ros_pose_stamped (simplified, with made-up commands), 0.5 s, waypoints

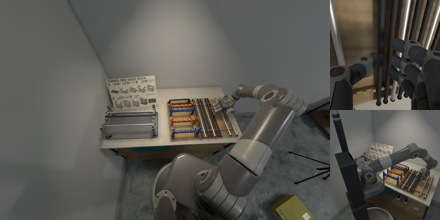R 680 -18 79, -15 29 -95, -45 83 32, 15, tips 0 -21 176, 30 18 178, 0 18 178, -30 18 178. Base. Head 24 57. Camera 4 185 912, 50 23 -83, 41 -91 0
pose: {position: {x: 0.6797, y: -0.0183, z: 0.0785}, orientation: {x: 0.242, y: -0.956, z: -0.159, w: 0.039}}
gripper: {position: 0.0152}
thumb: {thumb_x: 0.0000, thumb_y: -0.0207, thumb_z: 0.1757}
index: {index_x: 0.0303, index_y: 0.0185, index_z: 0.1779}
middle: {middle_x: 0.0000, middle_y: 0.0177, middle_z: 0.1781}
ring: {ring_x: -0.0303, ring_y: 0.0177, ring_z: 0.1781}
base: {forward: 0.0000, left: 0.0000, turn_left: 0.000}
head: {pan: 0.420, tilt: 0.986}

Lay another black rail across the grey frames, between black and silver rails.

pose: {position: {x: 0.6771, y: -0.0173, z: 0.0425}, orientation: {x: 0.242, y: -0.957, z: -0.158, w: 0.039}}
gripper: {position: 0.0140}
thumb: {thumb_x: 0.0000, thumb_y: -0.0188, thumb_z: 0.1757}
index: {index_x: 0.0303, index_y: 0.0165, index_z: 0.1779}
middle: {middle_x: 0.0000, middle_y: 0.0156, middle_z: 0.1781}
ring: {ring_x: -0.0303, ring_y: 0.0157, ring_z: 0.1781}
